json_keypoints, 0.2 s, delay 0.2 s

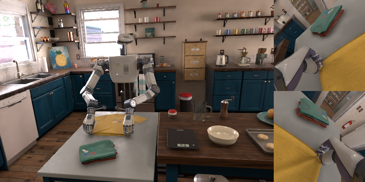R 698 -149 816, 1 0 -100, 100 -2 1, 0, tips 14 49 120, 22 57 125, 3 57 124, -13 52 122, -27 54 109. L 703 120 817, 0 0 -100, -100 2 0, 0, tips 17 -47 121, 22 -60 126, 4 -52 123, -12 -51 122, -28 -53 109. Base. Camera 1918 365 1481, -96 -12 -27, -12 99 -4
{"right": {"points": [697.2, -149.6, 936.2, 687.8, -149.3, 816.1, 707.8, -149.6, 816.2], "thumb": [14.4, 49.2, 119.9], "index": [21.7, 57.3, 125.3], "middle": [3.4, 56.6, 124.5], "ring": [-12.7, 52.2, 121.7], "little": [-27.1, 54.1, 109.2]}, "left": {"points": [702.7, 120.7, 936.8, 693.2, 120.7, 816.8, 713.2, 120.3, 816.9], "thumb": [17.4, -47.1, 121.3], "index": [22.1, -60.1, 126.2], "middle": [4.3, -51.9, 122.6], "ring": [-12.2, -50.9, 121.7], "little": [-27.5, -52.8, 109.1]}, "base": [0.0, 0.0, 0.000]}

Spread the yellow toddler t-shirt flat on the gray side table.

{"right": {"points": [697.6, -150.4, 946.3, 687.8, -150.4, 826.2, 707.8, -150.7, 826.3], "thumb": [20.4, 79.2, 101.0], "index": [19.1, 34.2, 114.4], "middle": [4.5, 46.4, 119.2], "ring": [-12.7, 52.1, 121.7], "little": [-27.0, 54.1, 109.2]}, "left": {"points": [703.0, 121.6, 945.8, 692.9, 121.9, 825.8, 712.9, 121.5, 825.8], "thumb": [20.7, -78.9, 100.9], "index": [19.7, -32.9, 113.8], "middle": [4.9, -45.7, 119.4], "ring": [-12.2, -50.8, 121.7], "little": [-27.1, -53.5, 109.1]}}
